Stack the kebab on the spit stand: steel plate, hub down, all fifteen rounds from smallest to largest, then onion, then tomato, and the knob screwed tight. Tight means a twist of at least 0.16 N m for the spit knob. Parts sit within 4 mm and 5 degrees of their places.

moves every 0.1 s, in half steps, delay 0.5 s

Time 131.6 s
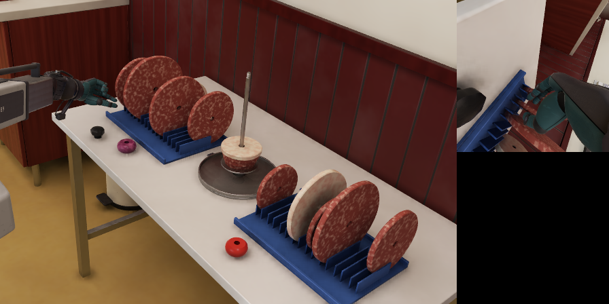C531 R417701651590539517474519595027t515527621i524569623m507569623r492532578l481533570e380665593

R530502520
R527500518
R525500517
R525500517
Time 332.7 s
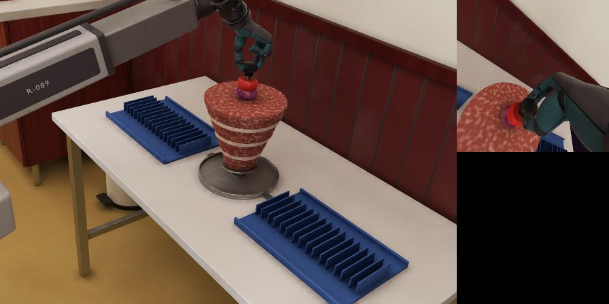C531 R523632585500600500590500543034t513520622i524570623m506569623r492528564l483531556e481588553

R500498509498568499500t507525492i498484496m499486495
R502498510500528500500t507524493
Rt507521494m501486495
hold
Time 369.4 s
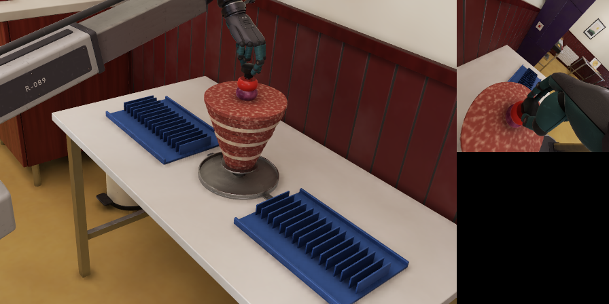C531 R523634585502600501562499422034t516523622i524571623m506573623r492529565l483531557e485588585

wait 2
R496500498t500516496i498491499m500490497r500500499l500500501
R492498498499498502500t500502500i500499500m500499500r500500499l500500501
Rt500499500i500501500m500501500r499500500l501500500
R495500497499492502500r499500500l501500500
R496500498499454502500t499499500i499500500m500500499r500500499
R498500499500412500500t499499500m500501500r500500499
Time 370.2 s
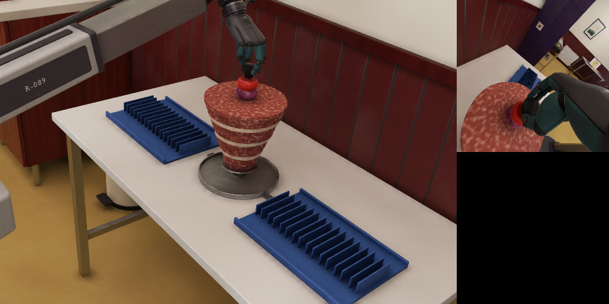C531 R523634585502600501562499422034t515523622i524571623m506573623r492529565l483531557e485588585

R498500499500388500500t499495500i500502500m500504500
R500500500499382497500i499503500m500505500r500501506l500499504
R499500502501382498500i499504499m500503499l500500508
R500500500501384498500t500499500m500500499l500500506
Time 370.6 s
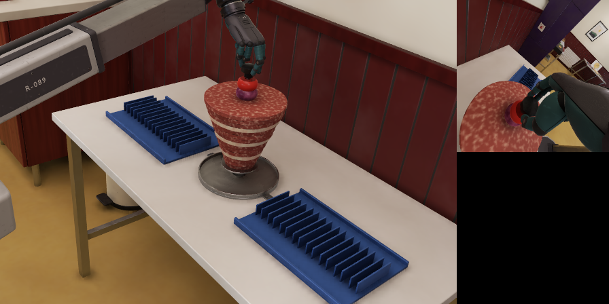C531 R522634585501600500567500426038t516521622i525574623m506575624r492529565l483531557e484588585

R502498501501384498500i500501500m500499500r500501503l500502509
R502498501503386499500i500499500r500501503
R503498499502384501500r499501503l500501505
R503498499502384501500r499501503
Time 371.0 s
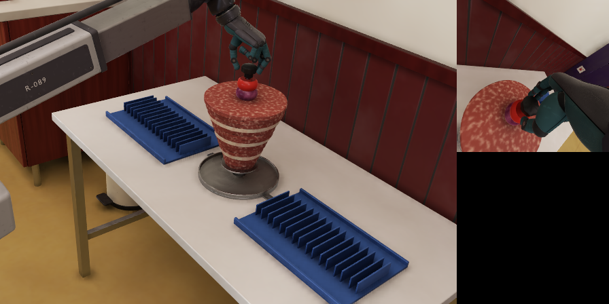C531 R521634585500600499600499495046t515517622i524577623m506579623r492529568l483530558e477589568

R502498501502384501500r499501503l500501502
R502500501502390501500l500501502
R504500502502430501500l500501502
R504500502502472501500
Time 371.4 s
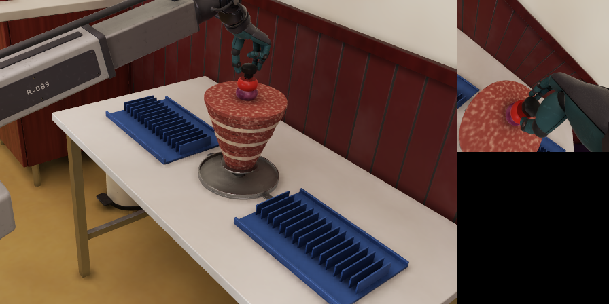C531 R521634585501600499571500570047t515517622i524579623m506578623r492531574l482531567e483589549

R500500500
hold
hold
hold
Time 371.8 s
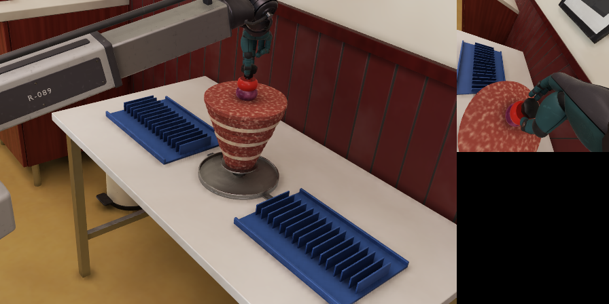C531 R521634585502600500501500600046t515517622i524578623m506578623r491532577l482532569e501588543

Rt500502500i500497500m500496500
Rt500506500i500495500m500494500
Rt500509500
R501500503500508500500t500504500i500496500m500494500
R499500502500548500500t500498500i500496500m500499500
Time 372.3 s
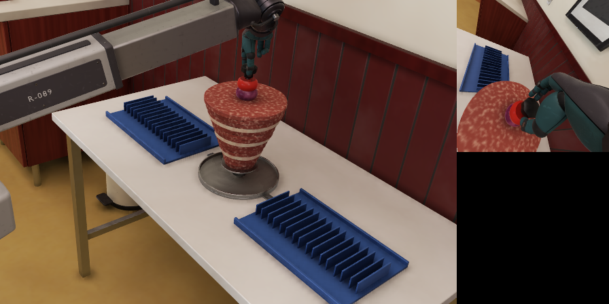C531 R522634585501600500496500600046t515517622i524578623m506578623r491532578l481532570e505589543

R500500500500590500500
R498500499502610501500t501507499i500499500m500496499
R500500500503616499500t501519496i499494499m500489497r500499497l501500498
R500500500501618498500t502528491i498488498m499482495r500499496l502499496
R500500500499618497500t502528489i498485497m499480493
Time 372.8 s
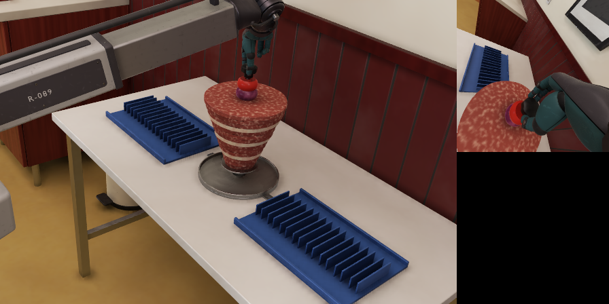C531 R522634585501600500498500600038t515521622i524573623m506574623r491532578l481532570e505589543

R501500498499616497500t502527490r500499496l502500496
R501500498498616499500r500499496l502500496
R501498498500616500500t501525491r500499496l501500496
R499498497500618500500r500499496l501499496
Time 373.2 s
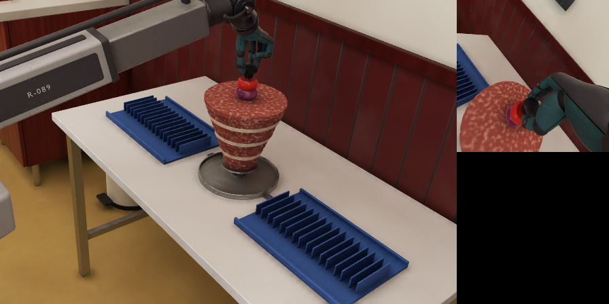C531 R521634585500600500555500583037t516522622i524572623m506575624r491532578l481532570e487589546

R499498497498618499500t500526490r500499496l501500496
R497498496497610501500t499526490r500499496
R496498498497570501500t498526490r500499496l500500497
Rr500500496l500500498
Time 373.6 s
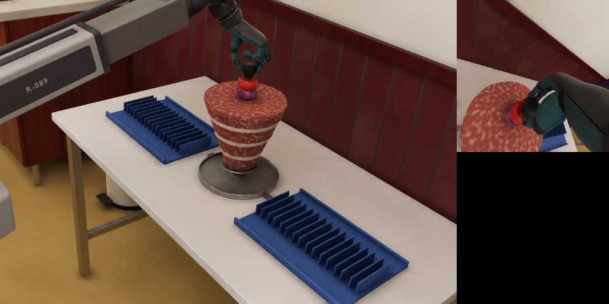C531 R522634585500600501600499505034t517525622i525572623m506574624r491530573l483531564e477589562

R496498496499504502500t498526490r500500496
hold
R498498499500500500500t497526490r500500497
hold
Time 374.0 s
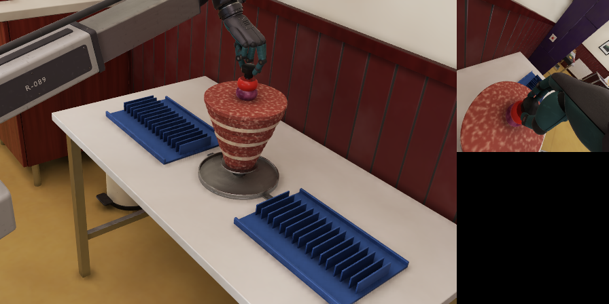C531 R522634585502600501571500430034t518524622i525572623m506574623r491529569l484531559e483589582

hold
hold
R500498500500500500500
hold
hold
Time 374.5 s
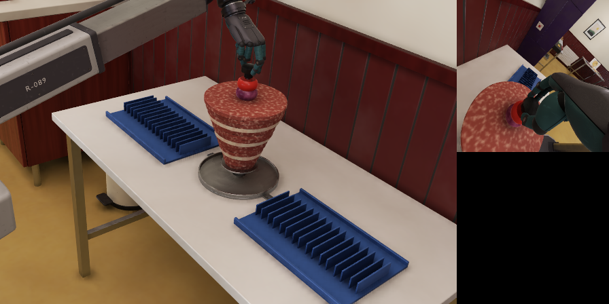C531 R522634585502600501562499422034t518524622i525572623m506574623r492529565l483531556e485589585

hold
R500500500500500500500
hold
hold
hold
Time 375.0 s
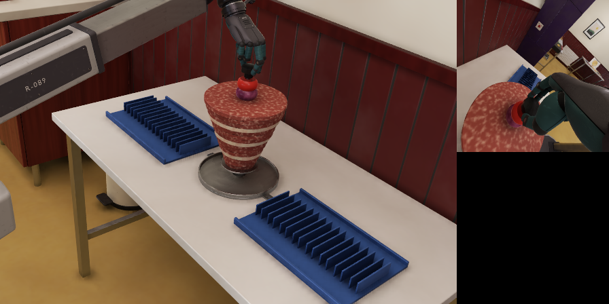C531 R523634585502600501562499421034t516524622i524571623m506574623r492529565l483531556e485589586

hold
R496498498499498502500t499515496i499492499m500490497r500500499
R493498496t500501500i500499500m500499500r500500499
R493498496499498502500t500499500i500501500m500501500r499500500l500500499
R495498497499490502500r499500500l500500499
R496500498499452502500t499499500i499500500m500501500r500500499l500500501
R498500499500412500500i499500500r501500500l500500501
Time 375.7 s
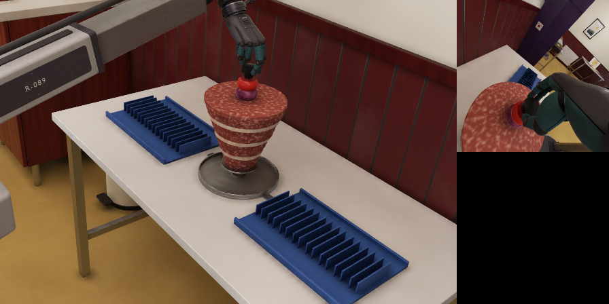C531 R523634586502600501562499421034t515524622i524571623m506574623r492529565l483531556e485589586

R498500499500388500500t499496500i499503500m500504500
R500500500501384498500t499495500i499504500r500501506l500500502
R500500500501382498500i499504500r500501507l500500508
R501500498501382498500i500502500m500500499r499502509l500500510
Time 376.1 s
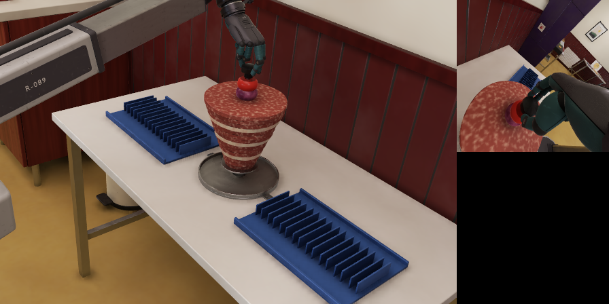C531 R522634585501600500564499424038t517522622i525574623m506576624r491529565l483531555e484588585

R500498500501384498500i500499500r499502507l500501509
R502498501501384498500r500501503l500500505
R502498501502384501500r500501503l500500504
R503498499502384501500l500501502
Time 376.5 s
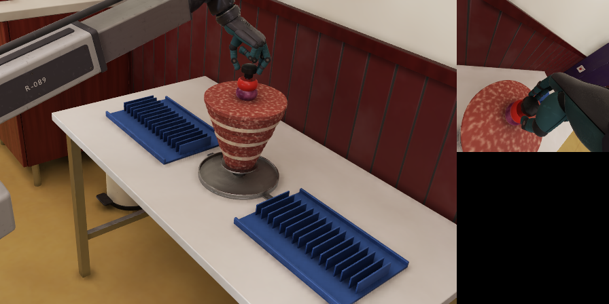C531 R521634585500600500600500495045t516518622i524578623m506579624r492529568l483531557e477589568

R503498499502384501500l500501502
R504500502502392501500l500501502
R504500502504430502500
R502500501502472501500l500501502
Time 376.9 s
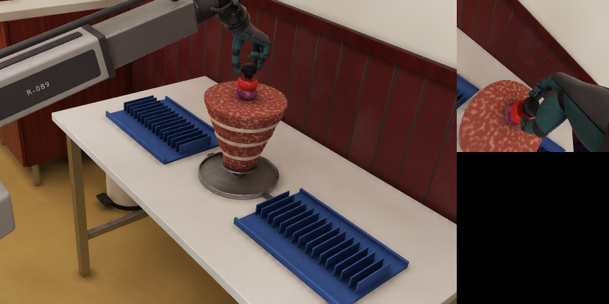C531 R521634585501600499571500570047t515517622i524578623m506579623r491531576l483531567e483589549

R500498500502494501500
hold
R502500501
Rt500501500i500498500m500499500
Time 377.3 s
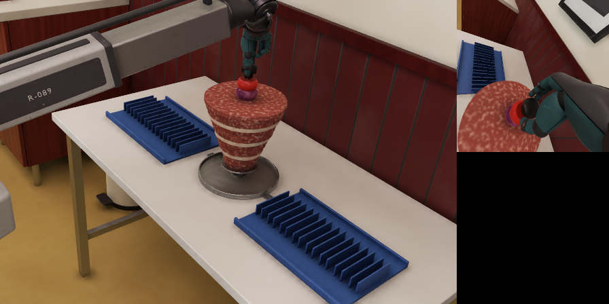C531 R522634585502600500501500600047t515516622i524578623m506579623r491532578l482532569e501589543

Rt500504500i500495500m500495500
Rt500508500i500494500m500492500
Rt500509500i500493500m501495500
R500500500500510500500t500499500m501495500
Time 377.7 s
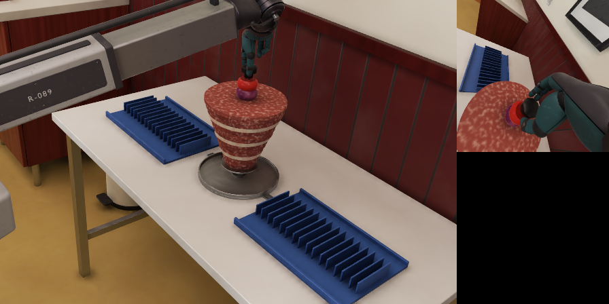C531 R522634585502600501496499600047t515516622i524578623m506579623r491532578l482532570e505589543

R499500502500548500500t500509498i500494499m500495499r500499498l500500499
R499502502499588502500t502520494i499489498m499489497r500499496l501499497
R500502500500610500500t504530489i498485496m499485494l501499496
R500500500501616498500r500499496l502499496
R500500500501616498500t504529490i498482496m500483494r500499496l502500496
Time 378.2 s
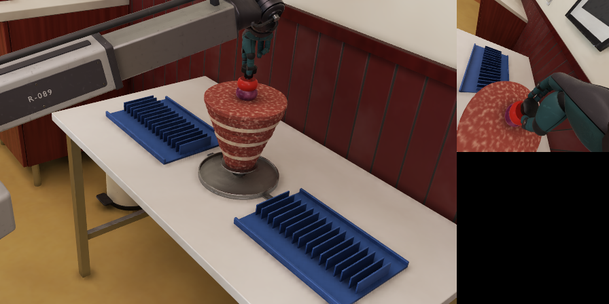C531 R522634585501600501496499600037t515521622i524572623m506574623r491532578l482532570e505589543

R498500499501616498500r500499496l502500496
R498500499500618500500m499482494r500499496l501499496
R498500499498616499500r500499496l500499496
R498500499498616499500
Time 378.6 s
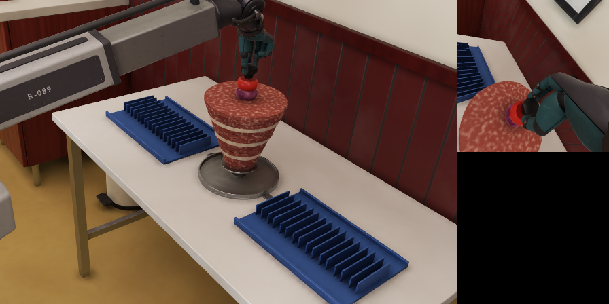C531 R522634585500600500547500588034t515522622i524571623m506573623r491531576l482531567e492589544

R498500499498616499500i496481496r500499496l500500497
R498500499499616502500m500482494r500499496
R498498499499610502500
R496498498497572501500t500527490r500500496l500501499
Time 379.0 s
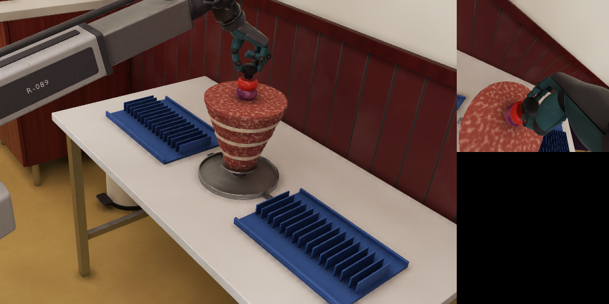C531 R522634585500600501597499525034t516524621i526571623m507573623r492530572l484531562e478589557

R496498500497528501500
Rt499525491i497482496m500485495
Rt499524492i497483496r500500497
R498498499500500500500t498523492
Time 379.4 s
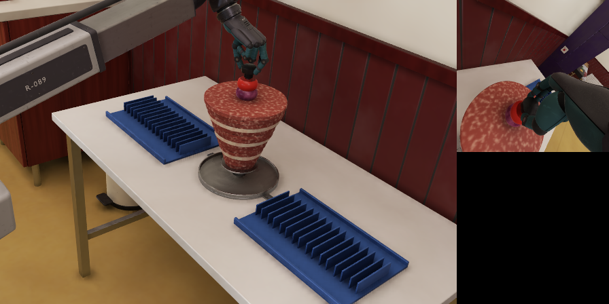C531 R522634585501600501584500445033t518524622i525572623m505573623r492529568l483530558e480589577

hold
hold
hold
R496498500t499520494i498486497m500488496
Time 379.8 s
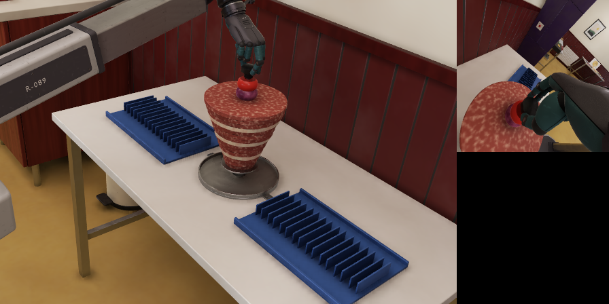C531 R522634585502600500562499422034t518523622i524572623m506572623r492529565l483531557e485589585

R494500499t499509498i499494499m500495499r500500499
R494500499499498502500t500499500i500501500m500501500r500500501l501500500
R496500500499492502500r499500500l501500500
R496500500499460502500t499499500r500500499l499500500
R497500501500426500500t499499500i499500500m500500499r500500499l499500500
R498500499500408500500t499497500i499501500m500502500
R500500500500404500500t499494500i500505500m500506500r500500503l501500503
R499500502500404500500t499496500r500499505l500501505
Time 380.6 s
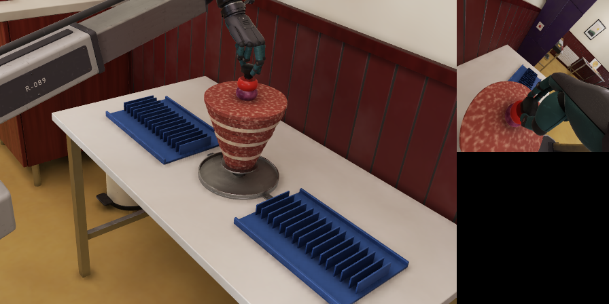C531 R522634585502600500563499423037t518522622i525574623m506574623r492528565l483531556e485589585

R499500502501404498500t498498500i500503499m500503500r499502509l500500506
R500500500501404498500i500500499m500499500r499501506l500501509
R501500498501404498500i500499500r499502507l500501507
R501498498501404498500r500502505
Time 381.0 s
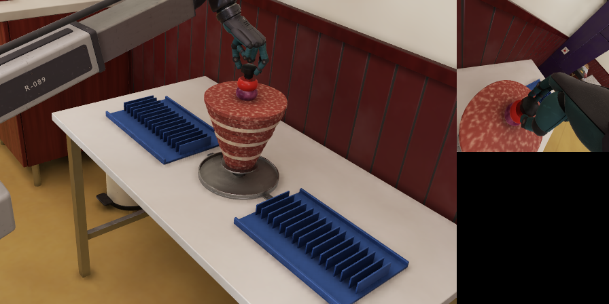C531 R522634585501600500593500463041t517520622i524576623m506576623r492528564l482531556e479589575

R502498501500412500500r500501503
R502498501502442501500i500499500r500501502l500500502
Rl500500504
Rl500500503
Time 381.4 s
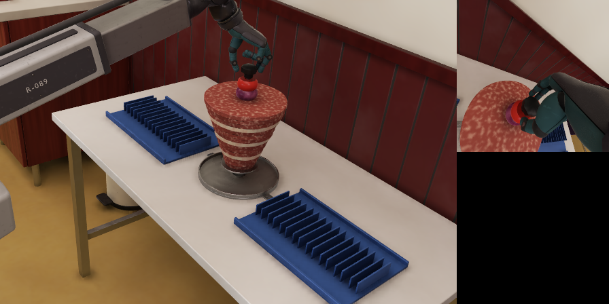C531 R521634585501600500597499523048t516517622i524579623m506580623r491529572l482531563e477590558

hold
Ri500498500m501498500
Rt500504500i500495500m501495500
Rt500508500m500495500
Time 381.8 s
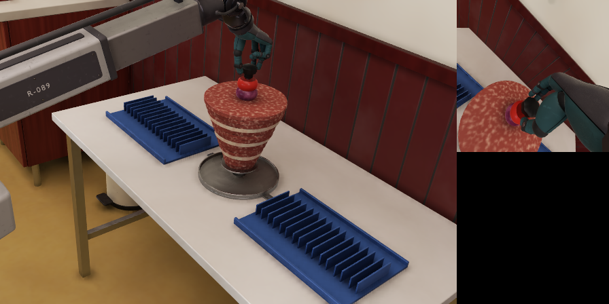C531 R521634585501600500569499572047t515517622i524578623m506578623r491531577l482532568e485589547

Rt500509500i500495500m500495500
Rt500503500i500499500m500500499
R500500500500502500500t500505499i499495500m500495499r500500499
Rt502520493i498488498m499487496r500499496l501500498
R500500500500510500500t503534486i498480495m499480493l501499496
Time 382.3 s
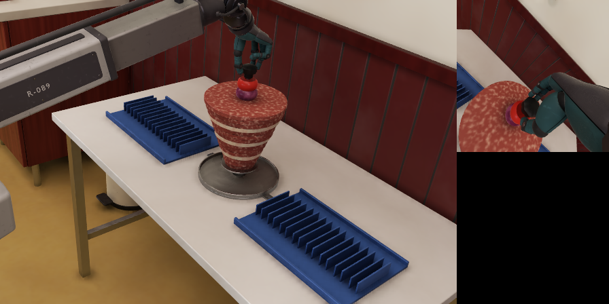C531 R521634585501600500568499573045t515517622i524577623m506577623r491531578l482532570e486589546

R500500500500518500500t503528489i498483496m499483494r500499496l502499496
R500500500500526500500t502525491i498485497m500485495r500499496l502499496
R500500500500530500500t503528489i498484497m500483495r500499496l502500496
R500500500500534500500t504532487i498481496m500481494r500499496l501499496
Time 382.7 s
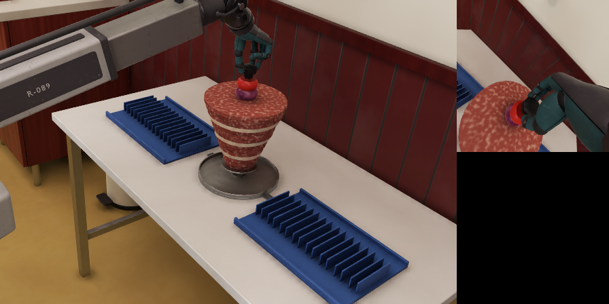C531 R521634585501600500568499573037t515522622i524574623m507576623r491531578l482532570e486589546

R501500498500536500500t504535484i498479495m499479492r500499496l501499496
R501500498500536500500r500499496l500499496
R500500500498534499500t504534485i497480495r500499496
R501500498498534499500t504532486m499480493r500499496
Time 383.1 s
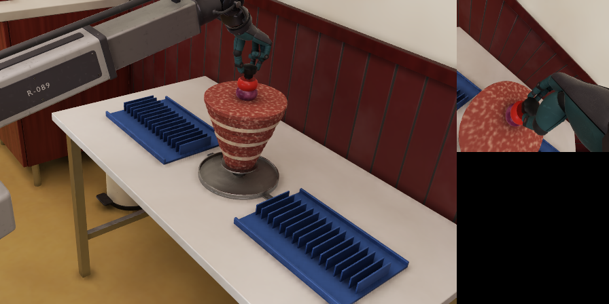C531 R521634585501600501576499565034t515524621i524572623m506574623r491530574l483531565e483590548

R501500498500536500500t503530487i497482495m499481493r500500496l500501499
R501500498500536500500t503529488i497482496m499482494r500500496l500501499
R501500498500534500500t502527489i497483496
R499500497499534502500t502529488i497482496r500500497
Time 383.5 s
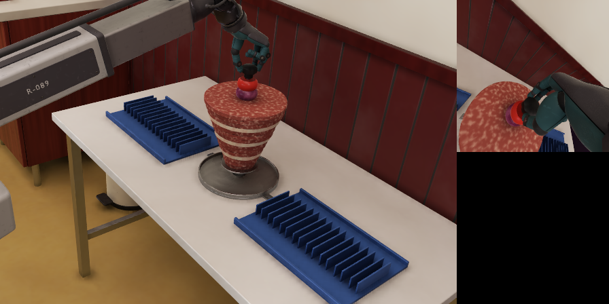C531 R521634585501600501590499544033t515525621i525572623m506574623r492529570l484530560e479590552

R499500497499534502500t502530488
R499500497500536500500
R499500497500536500500
R499500497499536502500
